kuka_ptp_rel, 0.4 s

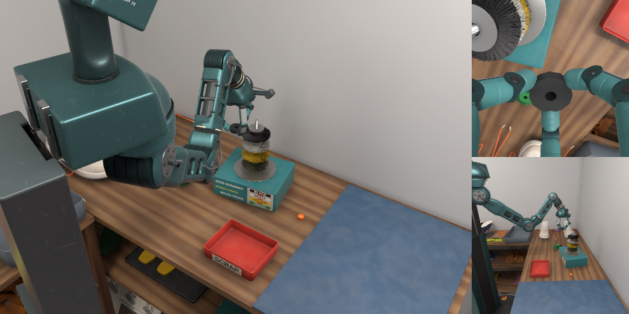R joints -37 45 96 -16 -103 -164, 514 294 1072, 0 0 -100, -98 -22 -1, 32, tips 0 -23 151, 20 11 152, -23 13 152. Torso joints 703. Base. Camera -192 -639 1839, 48 64 -60, 80 -60 0

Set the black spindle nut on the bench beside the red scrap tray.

PTP_REL {A1 -3.53, A2 -12.87, A3 4.69, A4 -5.97, A5 5.11, A6 10.39}
GRIP(16.8)
SET_thumb({thumb_x 0.0, thumb_y -4.5, thumb_z 2.0})
SET_index({index_x 5.7, index_y 2.8, index_z 2.8})
SET_middle({middle_x -4.9, middle_y 2.0, middle_z 1.9})
